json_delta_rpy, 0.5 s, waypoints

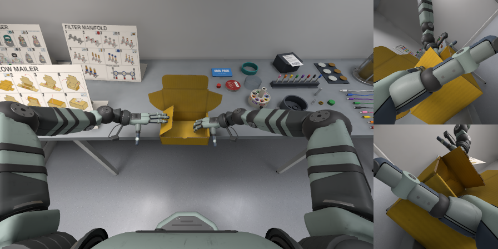R 537 -76 810, 6 29 -96, 14 95 29, 68, tips 100 -4 39, 17 77 105, 4 77 105, -10 77 102. L 521 154 866, 7 -40 -92, -17 90 -40, 81, tips 100 2 42, 22 -120 82, 3 -130 83, -15 -121 82. Base. Head 0 55. Camera 125 1 1466, 57 0 -82, 0 -100 0

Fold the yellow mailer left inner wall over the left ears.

{"right": {"position": {"x": -1.8, "y": -1.2, "z": -8.2}, "rotation": {"roll": 0.0, "pitch": 0.7, "yaw": 0.0}, "thumb": {"thumb_x": 0.0, "thumb_y": 0.0, "thumb_z": -0.1}, "index": {"index_x": 0.6, "index_y": -0.2, "index_z": 0.2}, "middle": {"middle_x": -0.1, "middle_y": 0.3, "middle_z": -0.2}, "ring": {"ring_x": -0.1, "ring_y": -0.1, "ring_z": 0.0}}, "left": {"position": {"x": -0.2, "y": -24.8, "z": -16.2}, "rotation": {"roll": -0.1, "pitch": 0.0, "yaw": -0.1}, "thumb": {"thumb_x": -0.2, "thumb_y": 2.4, "thumb_z": -1.3}, "index": {"index_x": 1.1, "index_y": -3.9, "index_z": -6.0}, "middle": {"middle_x": 1.0, "middle_y": 4.3, "middle_z": 5.3}, "ring": {"ring_x": 0.3, "ring_y": 0.1, "ring_z": 0.7}}, "base": {"forward": 0.2, "left": -0.1, "turn_left": 0.0}, "head": {"pan": 0.0, "tilt": -0.1}}
